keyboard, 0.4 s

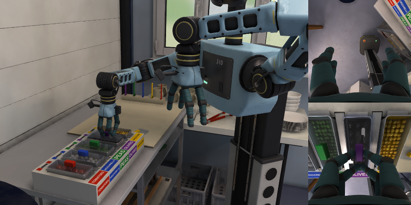R -179 504 1113, -1 100 1, 33 0 94, 11, tips 18 -14 130, 19 13 131, -19 7 128, -19 -4 128. L 89 281 760, 0 100 0, -36 0 93, 112, tips 19 66 131, 19 -66 131, -19 -66 131, -19 66 131. Base. Camera 619, 0 32 95, 100 -1 0

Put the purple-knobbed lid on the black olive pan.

R> r2 s1 x11 thumb 0 0 1 index 0 3 1 middle 0 3 0 ring 0 -3 1
